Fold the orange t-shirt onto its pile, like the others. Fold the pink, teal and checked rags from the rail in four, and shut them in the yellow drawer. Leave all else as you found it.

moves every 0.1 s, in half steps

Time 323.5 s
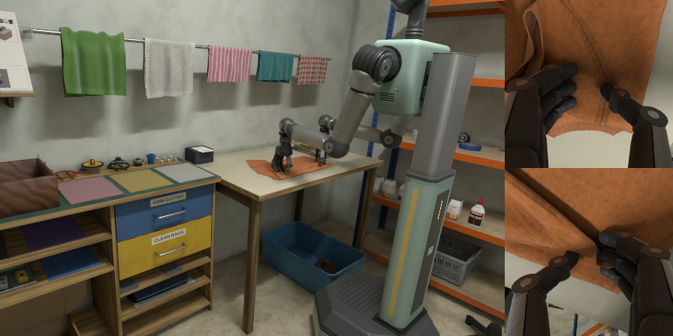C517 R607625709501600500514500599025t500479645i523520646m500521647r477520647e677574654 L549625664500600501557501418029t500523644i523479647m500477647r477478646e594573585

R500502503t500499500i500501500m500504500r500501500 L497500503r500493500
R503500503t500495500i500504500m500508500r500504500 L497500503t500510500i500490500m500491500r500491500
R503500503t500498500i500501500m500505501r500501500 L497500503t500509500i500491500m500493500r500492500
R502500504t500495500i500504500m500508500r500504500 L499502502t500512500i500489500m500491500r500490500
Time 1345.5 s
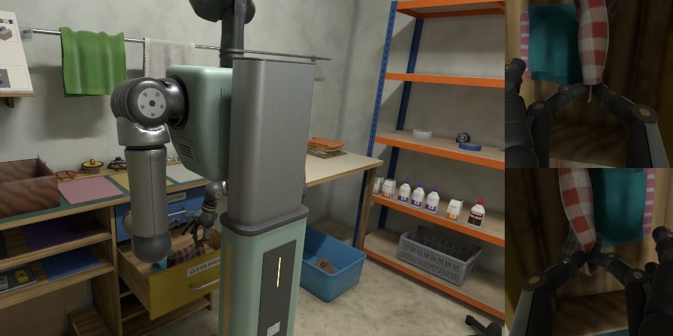C517 R455678563474596495434486574000t500488644i523578645m500507644r477577645e547606541 L431680542522591536566514426001t500512644i523423646m500493644r477413641e445611440

R483504517 L484504518
R483504517 L484504515
R486506517 L484506515
R486506517 L484506515502500501500
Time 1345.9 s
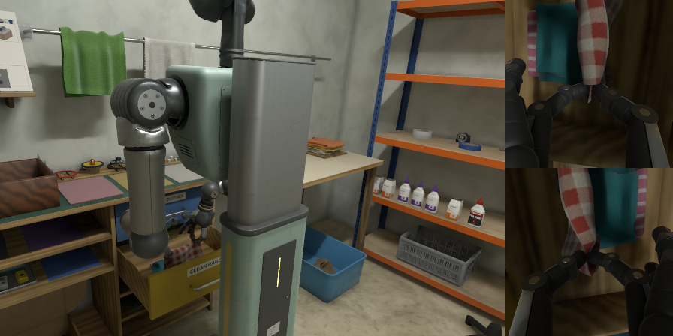C517 R452680566474596495434486574000t500488644i523578645m500507644r477577645e543606544 L428681545522591536566514426001t500512644i523423646m500493644r477413641e442611444

R487508515 L485508514
R488508514502500501500 L487508512503500503500
R487510512503500503500 L488508514
R490512512 L488510514
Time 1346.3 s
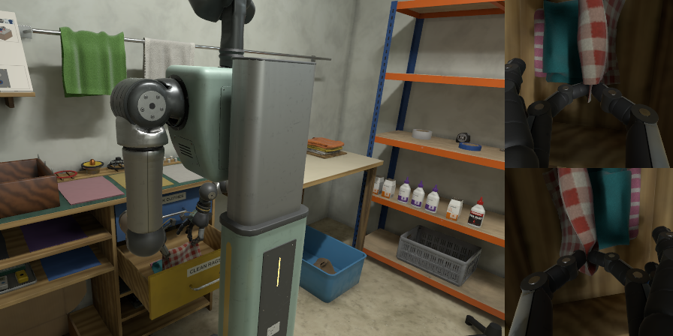C517 R449683570473596496434485574000t500488644i523578645m500507644r477577645e541606546 L425684549520590537566516426001t500512644i523423646m500493644r477413641e439610446

R488512514502500501500 L488510514502500501500
R487512512 L488512511
R488512511503500503500 L488510511503500503500
R488514511 L488510511
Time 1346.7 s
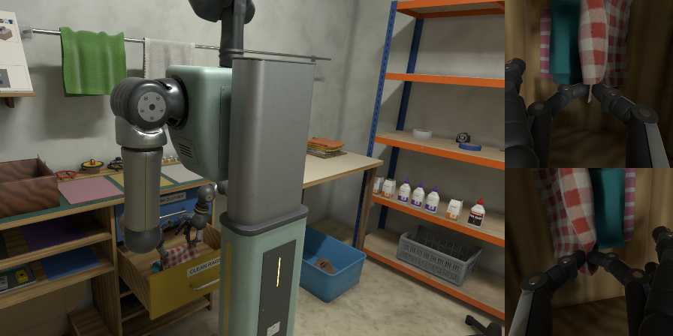C517 R446685573472596497434483573000t500488644i523578645m500507644r477577645e538605547 L422686552520590538565517426001t500512644i523423646m500493644r477413641e436610449

R490514512 L488512511
R488514511503500503500 L490512512503500503500
R488514511 L490514512
R489514509503500503500 L489516509503500503500
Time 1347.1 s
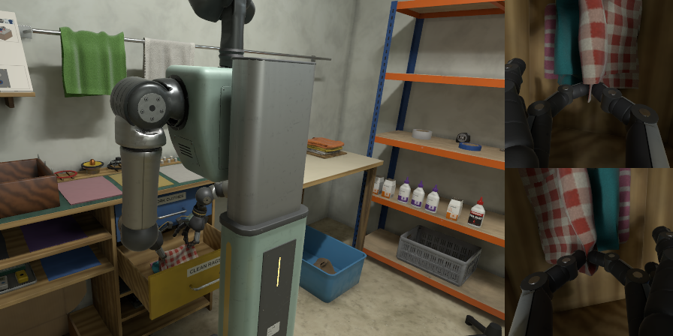C517 R443689576471596499434481573000t500488644i523578645m500507644r477577645e536605549 L419690555518590540565519427001t500512644i523423646m500493644r477413641e434610451

R491514511 L489514509
R492516509503500503500 L492516509503500503500
R489516509 L491516511
R491518508503502503500 L489516509503500503500
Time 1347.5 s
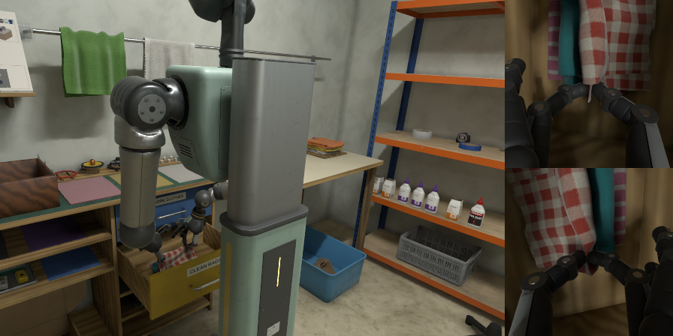C517 R441693578470595500435479573000t500488644i523578645m500507644r477577645e534605550 L417694557517589541565521427001t500512644i523423646m500493644r477413641e431609454

R491516508502500504500 L489514509503498503500
R491516508503500503500 L491516508503500503500
R490514512503500503500 L492514509503500503500
R491518508503500503500 L489514509503500503500
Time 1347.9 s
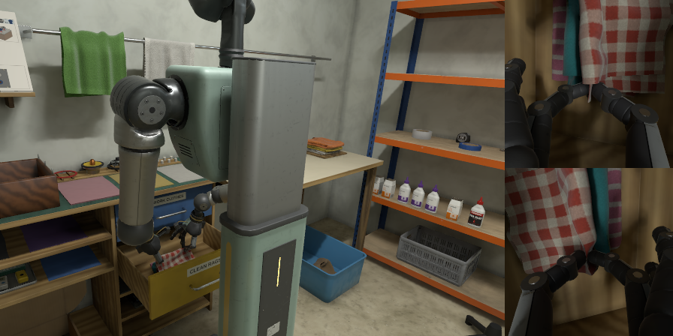C517 R439697581468595502435476573000t500488644i523578645m500507644r477577645e532604551 L415697559515589543565524428001t500512644i523423646m500493644r477413641e429609456

R492518509503500503500 L489514509503500503500
R491516511503500503500 L491514511503500503500
R491514511503500503500 L492512509503500503500
R492516509503500503500 L491514508503500503500
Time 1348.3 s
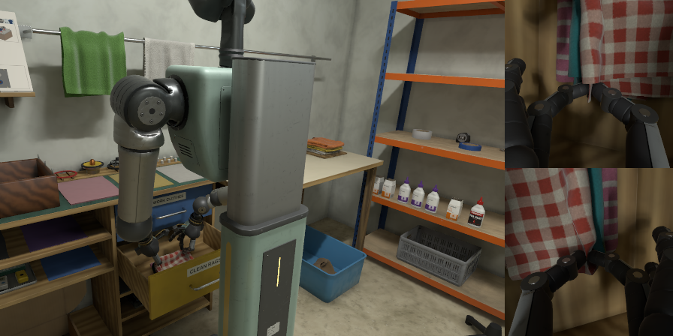C517 R437701583466594504436474572000t500488644i523578645m500507645r477577645e529604552 L413700562514588545564526428001t500512644i523423646m500493644r477413641e427608460

R491516508503500503500 L491514508503500503500
R491514508503500503500 L492510509503500503500
R492512506 L493510508
R496510505502500501500 L495508506502500501500
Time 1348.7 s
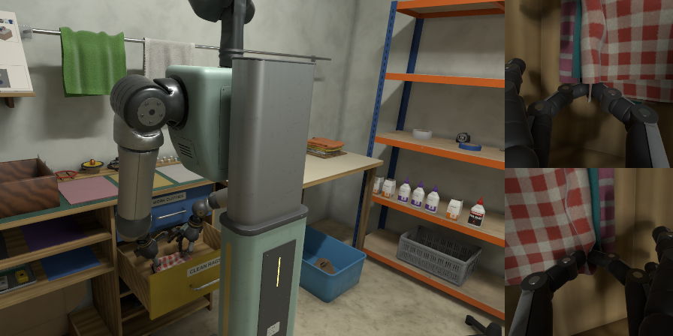C517 R435704585465593505436472571000t500488644i523578645m500507645r477577645e526604553 L411703564513588546564529428001t500512644i523423646m500493644r477413641e426607463

R497508503 L496506505
R499504502502500501500 L499502502502500501500
hold
hold
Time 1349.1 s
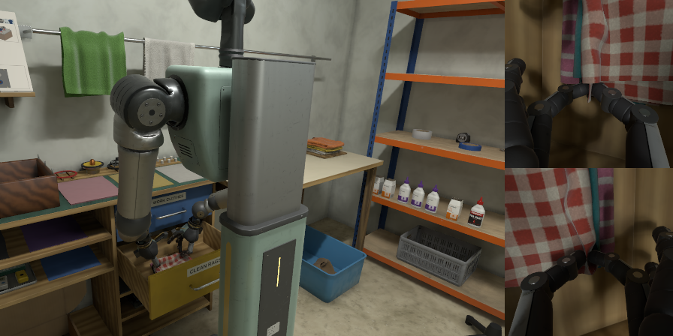C517 R435706585464593506436471571000t500488644i523578645m500507645r477577645e525604553 L411704564512587547563530429001t500512644i523423646m500493644r477413641e425606464

hold
hold
hold
R500498500
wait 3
R497498500503500503500 L500498500503500503500
R496498502508500507500 L499498502506500505500
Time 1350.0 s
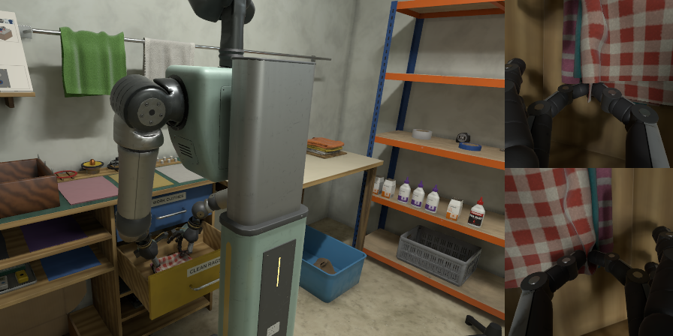C517 R434706586463593507437469571000t500488644i523578645m500507645r477577645e525604553 L411704565511587548563531429001t500512644i523423646m500493644r477413641e426606464

R497498503509500508500t500504499i500507497m500496499r500507497 L497498503509500508500t500496499m500504499
R499498504508502507500t500499500i500517490m500502501r500517491 L497498503509500508500i500499499r500498499
R497498503508500507500t500497501i500518489m500506502r500519489 L497498500508498507500t500498500i500493496m500502500r500496497
R497498500509500508500i500514491r500515490 L497498500508498507500t500501500i500483490m500497501r500492494
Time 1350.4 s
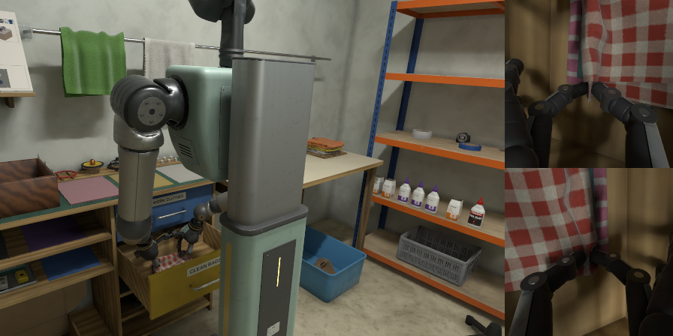C517 R434706586458590513438462569005t500487645i523594636m500510646r477590639e527604551 L410704565506584553562539432002t500512644i523419643m500492645r477411640e427607461

R496496505509500508500t500495500i500511491m500507501 L497500500509500508500t500505501i500482489m500493502r500487490
R496496505509500508500t500498500i500507494m500503500r500510491 L497498500509500508500t500503501i500483489m500494502r500488491
R497496503509500508500t500496500i500504496m500504500r500510491 L500498500506500508500t500506501i500488491m500493501
R497496500509500508500t500498500m500502500r500510491 L500498500506500508500t500502500m500497500
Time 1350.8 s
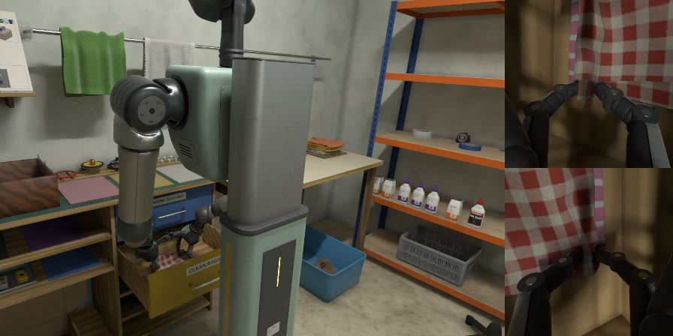C517 R433705587453586518441454566014t500484645i523600632m500515646r477597634e530605550 L409704566501582558559546434013t500516645i523398630m500485647r477399631e428608459

R499496502508500507500t500496500i500504497m500504500r500510491 L500498500508500507500t500505500i500498498m500495500r500498498
R500498500506500505500t500498500m500502500r500510491 L500498500508500507500t500501500i500499499m500499500
R500496500506500505500t500496500m500504500r500509492 L500496500506500505500t500504500m500496500
R500496500506500505500t500498500i500501499m500502500r500508492 L500496500506500505500t500502500m500499500r500497497
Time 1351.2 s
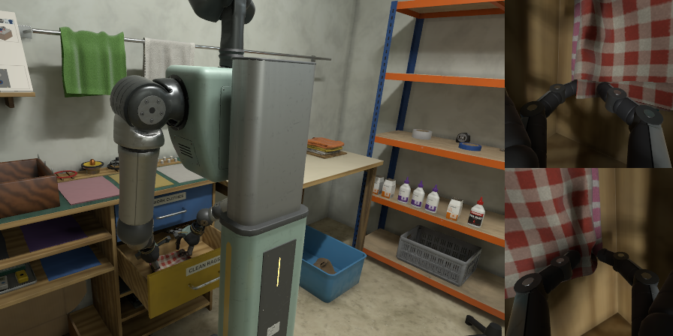C517 R433705587450584522443449564019t500481645i523602629m500518646r477605627e532606548 L409704566498579561557551436018t500519645i523399631m500483647r477400631e429609457

R500496500506500505500t500496500m500504500r500502498 L501496498506500505500t500505500m500496500
R501496498506500505500t500498500m500501500r500497503 L503496497506500505500t500501500i500498498m500499500
R501496498506500505500t500496500m500503500r500495505 L501494498506500505500t500504500m500496500
R501496498506500505500r500496504 L500494500506500505500
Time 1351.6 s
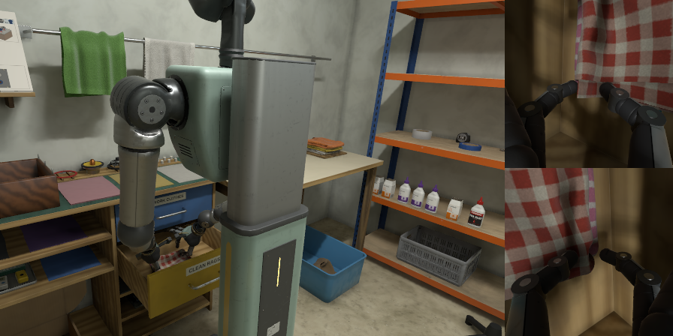C517 R433704588446580526445444562025t500478645i523603629m500521646r477605627e534606547 L409703566495576565555556438024t500522645i523399631m500480647r477399631e430609455

R503494497 L500494500m500497500
R503492497 L501492498i500497497
R501488498498500499500m500501500r500499501 L501488496
R501486496 L502488494498500499500
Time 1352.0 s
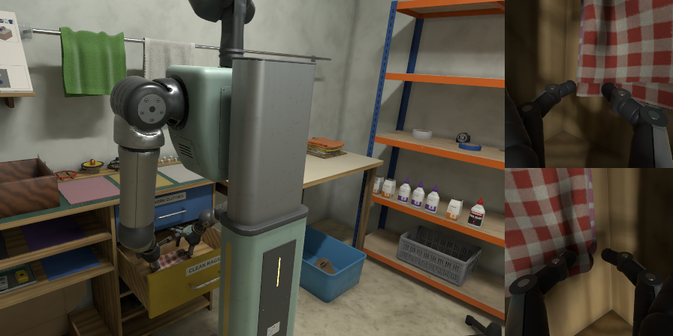C517 R433703587446580526446443561029t500476645i523603629m500522647r477603629e535606547 L409701566494575566554558439029t500524645i523399631m500477647r477399631e431609453

R504484495 L504486495
R504486495498500499500 L504484495498500499500
R503490497e503496508
R501496498
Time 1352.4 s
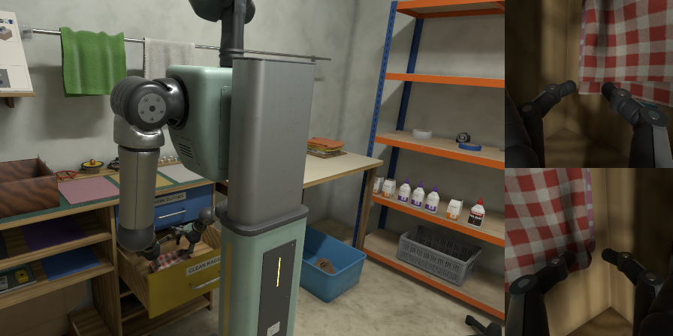C517 R434700587446580526445444562030t500476645i523603629m500523647r477603629e537605548 L410699565495576565555556438030t500524645i523399631m500477647r477399631e431610451

hold
hold
R508496488 L511496491
R517494478 L521494481
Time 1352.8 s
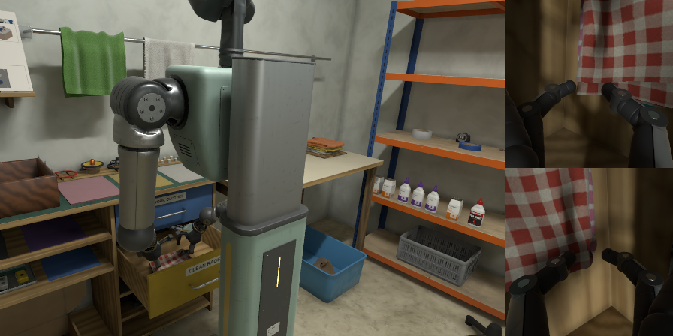C517 R434700586446580526445444562030t500476645i523603629m500523647r477603629e538605548 L411699565495576565555556438030t500524645i523399631m500477647r477399631e432610450

R526492470 L529492472
R530488468 L533488468
R532488467 L532486467500498500500
R527486468 L529484470
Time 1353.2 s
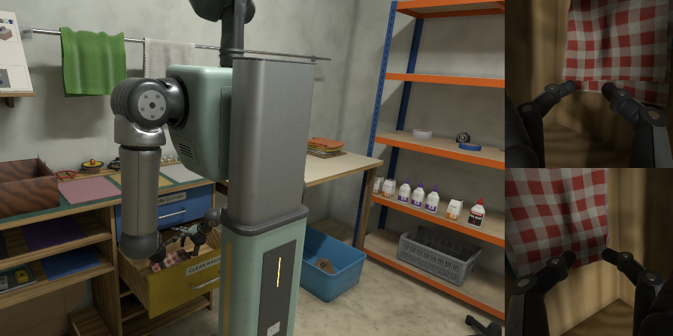C517 R440698579446580525445444562030t500476645i523603629m500523647r477603629e546605544 L417697558495576565555556439030t500524645i523399631m500477647r477399631e437610442

R525482471502498501500 L525482471
R522480474 L519480472499500502500e506498463
R521480479 L514476475
R516476482497500500500 L510472477
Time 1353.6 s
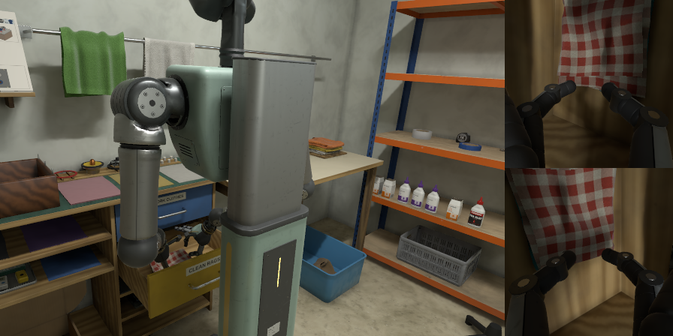C517 R446694573446580525445443561030t500476645i523602629m500523647r477603629e554604543 L422692552494576564555556438030t500524645i523399631m500477647r477399631e439610433

R514472483 L507466480497498500500
R514468483 L504460480
R513464482498498499500 L504452483
R513460485e528488511 L504448483498500499500
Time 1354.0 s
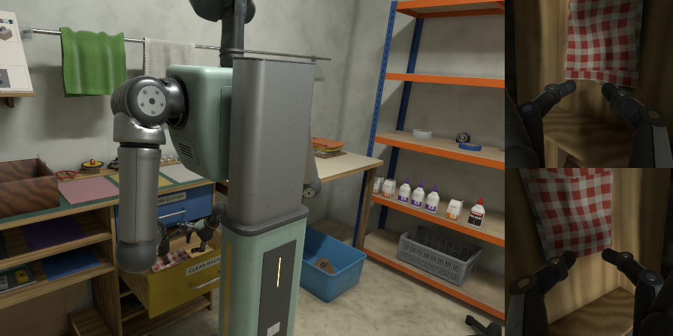C517 R449686569446581523444445562030t500476645i523602629m500523647r477603629e560602542 L423683547493577563556555438030t500524645i523399631m500477647r477399631e440609426

R512458484497498500500 L502446486497498500500
R510456485 L500446484497498500500
R510454488 L503446484
R512454489498500499500 L503450484497500500500
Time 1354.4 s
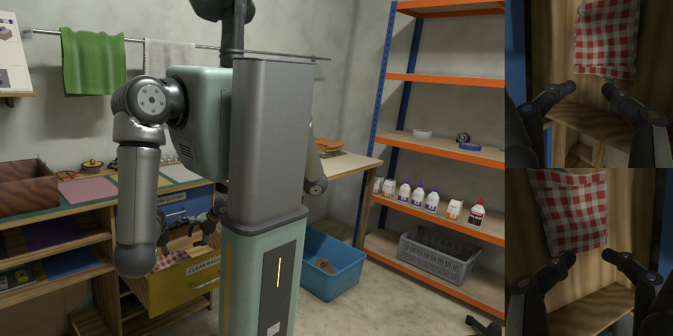C517 R451678567446581522444446562030t500476645i523603629m500523647r477603629e566599544 L423672544493578562557554438030t500524645i523399631m500477647r477399631e441608421

R511454491 L503456484
R509454492497498500500 L504462483497498500500
R508454494 L506472481
R508456499t500499500 L506480481497500500500
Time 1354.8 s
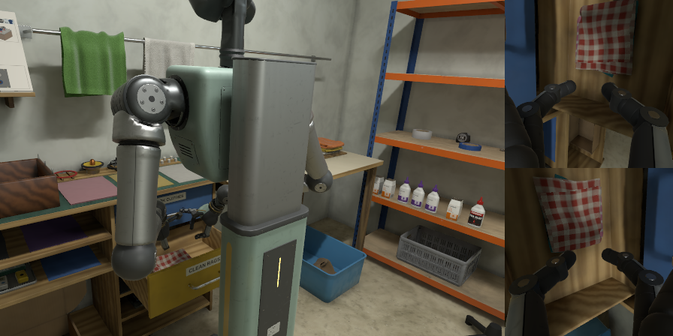C517 R453668565446582520443447563030t500476645i523602629m500523647r477603629e570597545 L424664541492580560557553437030t500524645i523399631m500477647r477399631e442607417

R510456501 L510490479496500499500
R511458502503500503500m500501500 L514496478494498498500
R510458504505500504500t500499500 L521498479494498495500
R510460506505502504500t500499500m500502500 L527498478494500495500
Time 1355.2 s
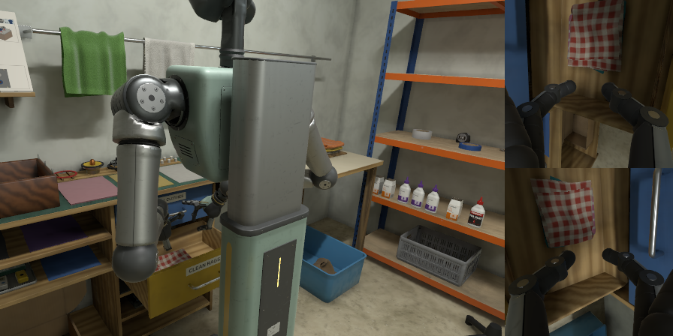C517 R455658566444580522445445562031t500475645i523602629m500524647r477603629e574594546 L427663536494582556559549435030t500524645i523399631m500477647r477399631e444606414

R512458508507502504500m500501500e521480513 L532498478493500496500
R512458508507500504500t500499500m500501500 L535498478493500496500
R513458509505500504500t500499500m500501500 L535498478494498498500
R512458510505500504500t500498500 L537500476493498496500
